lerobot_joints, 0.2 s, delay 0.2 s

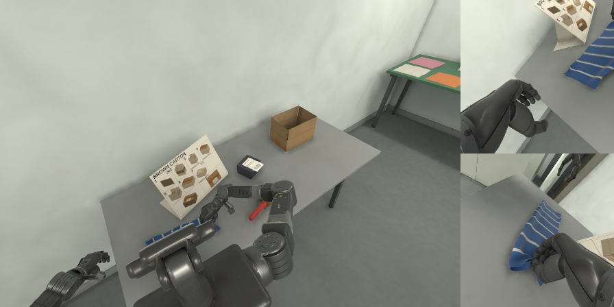R joints 62 47 -88 82 113 -47 -70, 449 -170 813, 1 6 -100, 7 100 6, 0, tips 17 46 118, 20 60 123, 4 62 123, -13 64 122, -28 66 109. L joints 79 81 -99 117 57 -33 32, 430 322 934, 9 -4 -99, -93 35 -10, 45, tips 15 -17 124, 21 -77 125, 4 -77 125, -13 -78 122, -27 -79 109. Torso joints 348. Base. Camera -191 -26 1876, 67 -32 -67, -49 -87 -8
{"right_j1.pos": 61.8, "right_j2.pos": 46.6, "right_j3.pos": -87.6, "right_j4.pos": 82.4, "right_j5.pos": 112.7, "right_j6.pos": -46.9, "right_j7.pos": -69.8, "right_grip.pos": 0, "right_thumb_x.pos": 16.7, "right_thumb_y.pos": 46.4, "right_thumb_z.pos": 117.9, "right_index_x.pos": 20.2, "right_index_y.pos": 60.2, "right_index_z.pos": 123.1, "right_middle_x.pos": 3.8, "right_middle_y.pos": 61.9, "right_middle_z.pos": 122.7, "right_ring_x.pos": -12.5, "right_ring_y.pos": 64.4, "right_ring_z.pos": 121.9, "right_little_x.pos": -27.9, "right_little_y.pos": 66.4, "right_little_z.pos": 109.4, "left_j1.pos": 78.8, "left_j2.pos": 80.9, "left_j3.pos": -99.0, "left_j4.pos": 117.4, "left_j5.pos": 56.5, "left_j6.pos": -33.1, "left_j7.pos": 31.9, "left_grip.pos": 47, "left_thumb_x.pos": 14.8, "left_thumb_y.pos": -16.5, "left_thumb_z.pos": 124.2, "left_index_x.pos": 21.3, "left_index_y.pos": -76.9, "left_index_z.pos": 125.1, "left_middle_x.pos": 3.8, "left_middle_y.pos": -77.1, "left_middle_z.pos": 125.2, "left_ring_x.pos": -12.7, "left_ring_y.pos": -77.9, "left_ring_z.pos": 121.7, "left_little_x.pos": -27.3, "left_little_y.pos": -79.3, "left_little_z.pos": 109.3, "t1.pos": 348.1, "forward.pos": 0.0, "left.pos": 0.0, "turn_left.pos": 0.0}

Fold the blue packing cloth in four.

{"right_j1.pos": 60.9, "right_j2.pos": 46.3, "right_j3.pos": -86.8, "right_j4.pos": 81.8, "right_j5.pos": 113.8, "right_j6.pos": -46.8, "right_j7.pos": -71.1, "right_grip.pos": 0, "right_thumb_x.pos": 17.9, "right_thumb_y.pos": 54.2, "right_thumb_z.pos": 115.4, "right_index_x.pos": 20.1, "right_index_y.pos": 50.1, "right_index_z.pos": 120.0, "right_middle_x.pos": 4.4, "right_middle_y.pos": 57.2, "right_middle_z.pos": 122.5, "right_ring_x.pos": -12.5, "right_ring_y.pos": 58.7, "right_ring_z.pos": 121.9, "right_little_x.pos": -27.9, "right_little_y.pos": 60.6, "right_little_z.pos": 109.4, "left_j1.pos": 78.8, "left_j2.pos": 80.9, "left_j3.pos": -99.0, "left_j4.pos": 117.4, "left_j5.pos": 56.6, "left_j6.pos": -33.1, "left_j7.pos": 31.9, "left_grip.pos": 47, "left_thumb_x.pos": 14.6, "left_thumb_y.pos": -16.4, "left_thumb_z.pos": 124.1, "left_index_x.pos": 21.3, "left_index_y.pos": -77.3, "left_index_z.pos": 125.0, "left_middle_x.pos": 3.8, "left_middle_y.pos": -77.0, "left_middle_z.pos": 125.2, "left_ring_x.pos": -12.8, "left_ring_y.pos": -77.7, "left_ring_z.pos": 121.7, "left_little_x.pos": -27.2, "left_little_y.pos": -79.1, "left_little_z.pos": 109.3, "t1.pos": 348.1, "forward.pos": -0.1, "left.pos": -0.1, "turn_left.pos": 0.0}
